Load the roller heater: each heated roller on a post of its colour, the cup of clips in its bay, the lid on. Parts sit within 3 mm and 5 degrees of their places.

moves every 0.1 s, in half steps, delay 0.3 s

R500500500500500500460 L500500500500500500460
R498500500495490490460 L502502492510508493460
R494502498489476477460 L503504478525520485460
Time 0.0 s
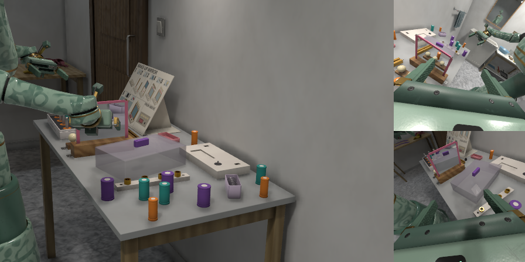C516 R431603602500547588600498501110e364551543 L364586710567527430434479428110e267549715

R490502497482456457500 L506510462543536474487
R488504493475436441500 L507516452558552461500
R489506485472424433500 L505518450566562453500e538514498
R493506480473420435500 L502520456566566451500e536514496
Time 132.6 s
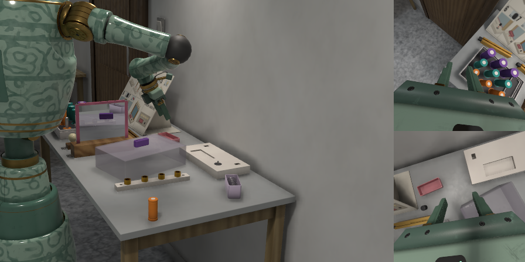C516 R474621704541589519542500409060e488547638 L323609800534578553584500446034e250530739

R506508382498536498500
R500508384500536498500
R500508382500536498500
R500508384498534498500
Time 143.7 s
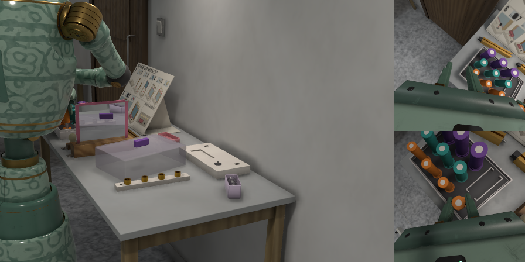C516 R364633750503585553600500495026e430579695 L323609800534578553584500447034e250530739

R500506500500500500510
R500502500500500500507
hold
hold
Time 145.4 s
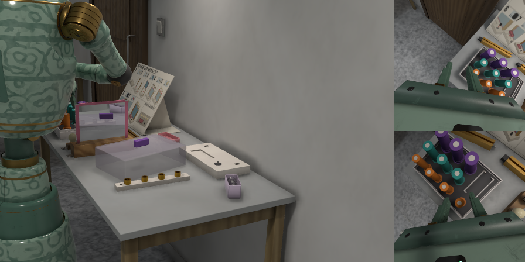C516 R366621749507585552599501486061e431578696 L323609800534578553584500446034e250530739

R609470484496538498500
R613482484496538500500
R615492482496538500500
R613498480498538500500
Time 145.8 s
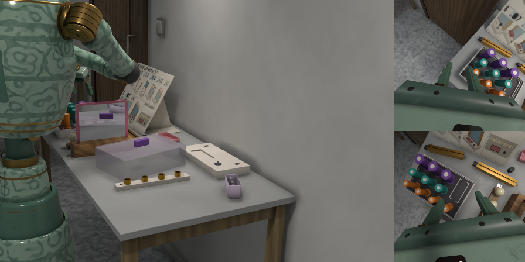C516 R385608747519586546592501461074e439576694 L323610800534578553584500446034e250530739

R611502476498540500500
R607504470496540500500e556486455
R604504467496540500500e554486453
R600504461498540502500e554482451
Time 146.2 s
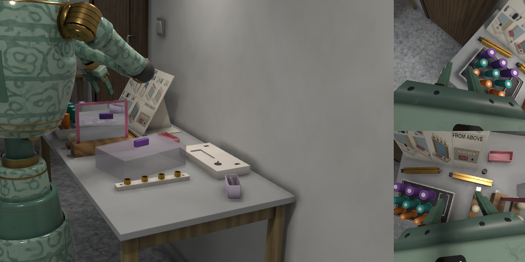C516 R409606743529588538578501438074e453573687 L323610800534578553584500446034e250530739

R596504455498538500500e553478449
R592504451498538500500e549476445
R589504445498538500500e547476441
R587504441498538500500e543474440
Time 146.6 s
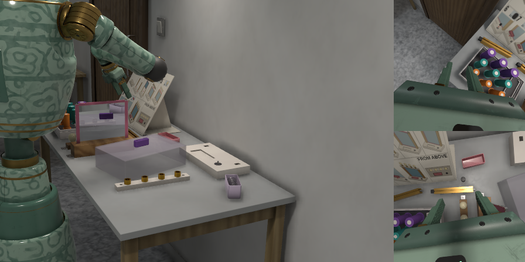C516 R431607736537589527557501418074e466570677 L323610800534578553584500446034e250530739

R583506436498538500500e541472436
R579504432500540500500e537470434
R570506426500538502500
R566506424500538500500
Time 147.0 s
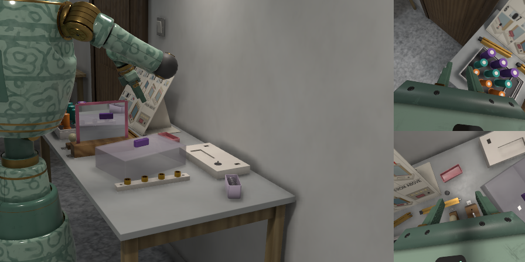C516 R451609724543589514532500405074e476564665 L323609800534578553584500446034e250530739

R564506421498538500500
R562506419498538500500
R560506417500538500500
R558506417500538500500
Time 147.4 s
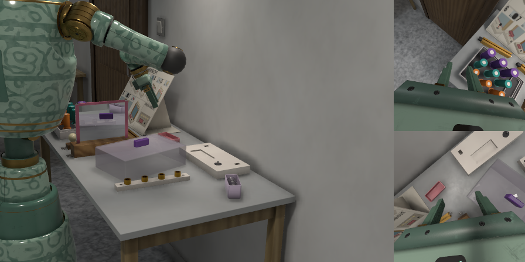C516 R466610708544590502503501400074e483557650 L323609800534578553584500446034e250530739

R558504417500538500500
R560504415498538498500
R560506415498538498500
R560506417500538500500
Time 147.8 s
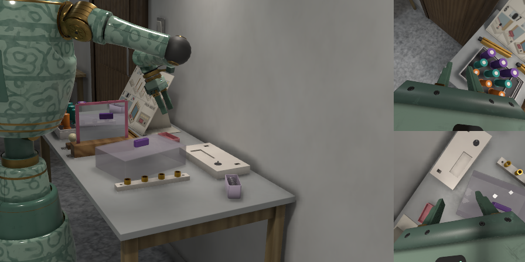C516 R479612691542590490475501403074e487547635 L323609800534578553584500446034e250530739

R560506415500538500500
R560506413498538498500
R560506413498538498500
R560504413500538498500
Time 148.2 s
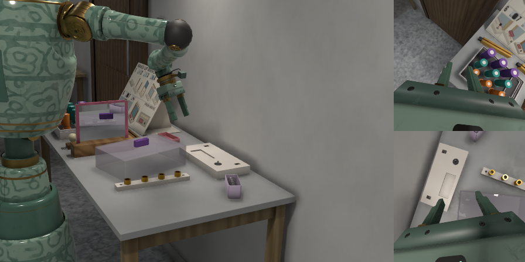C516 R492614673538590478449500414074e488534623 L323609800534578553584500446034e250530739

R560504413500536498500
R561506411498536498500
R563508409498538498500
R563508409498538498500
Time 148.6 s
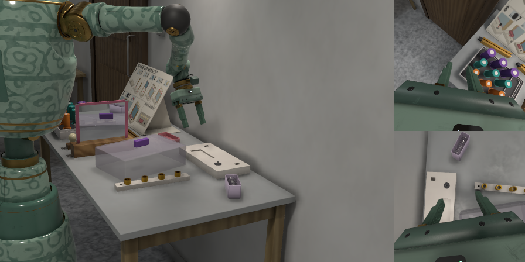C516 R505615654531589467427500432074e486522616 L323609800534578553584500446034e250530739

R561510411498536500500
R560514413498534500500
R560524415498534498500
R558534417498532498500
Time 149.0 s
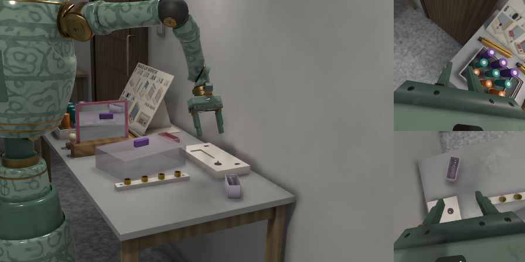C516 R519618634521589459411500455074e485516613 L323609800534578553584500446034e250530739

R548546429498530498500
R539552444498526498500
R520536469498516498500
R505514490
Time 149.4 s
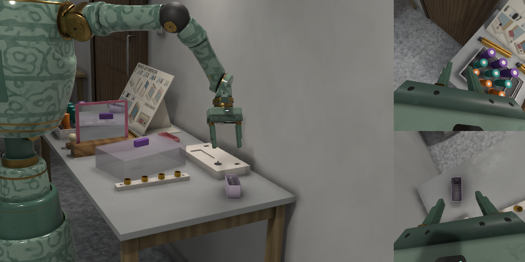C516 R532624616510588453402499479074e486520614 L323609800534578553584500446034e250530739

hold
hold
hold
hold
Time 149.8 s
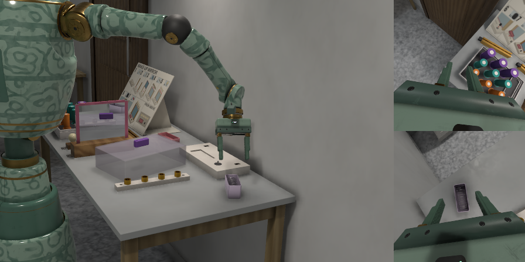C516 R536630610505587452401500489074e487529617 L323609800534578553584500446034e250530739

R502516498500504500500
R502530494500508500500
R502524496500508500500
R502508498
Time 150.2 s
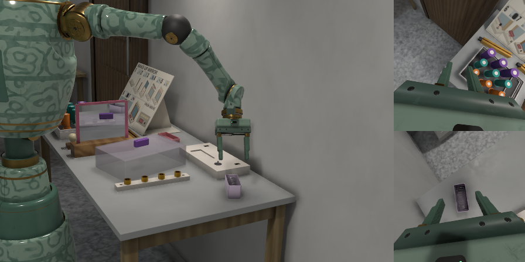C516 R536630611506587452401500489074e487529617 L323609800534578553584500446034e250530739

hold
hold
R498520496
R499544490
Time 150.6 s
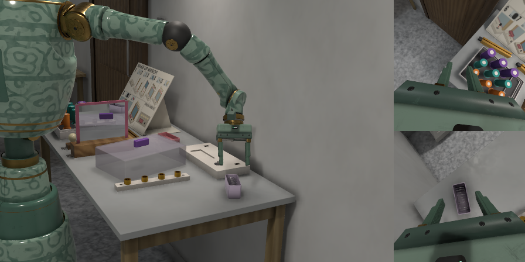C516 R536635610503587452400500493074e487534619 L323609800534578553584500446034e250530739

R499564490
R500568494
R500556498
R500538500500500498477
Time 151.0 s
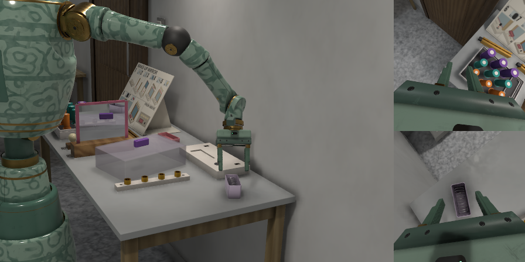C516 R536641609503587452400500493074e487538620 L323609800534578553584500446034e250530739

R500522500
R500510500
hold
hold
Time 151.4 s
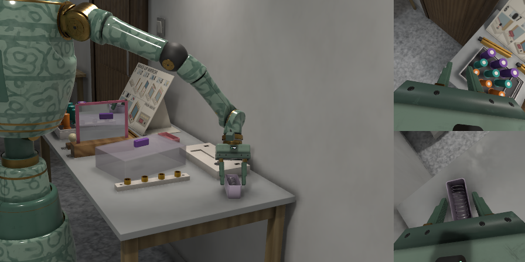C516 R536652608503587452400500494051e485551624 L323609800534578553584500446034e250530739

R500498500500500500488
hold
R500494500
R498474498
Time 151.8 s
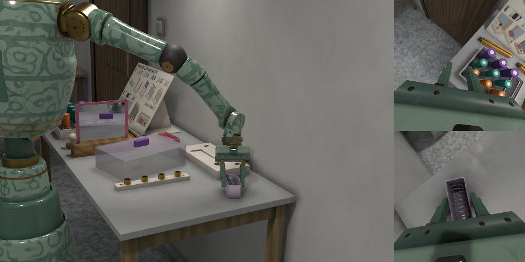C516 R536653608503587451400500493041e485552625 L323609800534578553584500447034e250530739

R498446500500498500496
R496420502500492500500
R490406509500486502500
R481402517500482502500
